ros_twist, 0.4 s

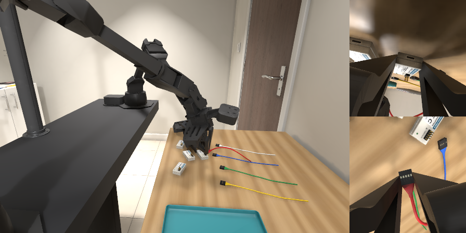R 447 -123 64, 34 22 -92, 30 90 32, 12. L 429 -32 16, 26 -68 -69, 93 36 0, 24. Camera 391 -637 337, -8 95 -32, 100 8 0

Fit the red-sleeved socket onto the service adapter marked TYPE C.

right_twist: {linear: {x: -0.008, y: 0.021, z: 0.019}, angular: {x: -0.21, y: -0.91, z: 0.51}}
right_gripper: {position: 0.008}
left_twist: {linear: {x: 0.000, y: 0.000, z: 0.000}, angular: {x: 0.00, y: 0.00, z: 0.00}}
left_gripper: {position: 0.020}
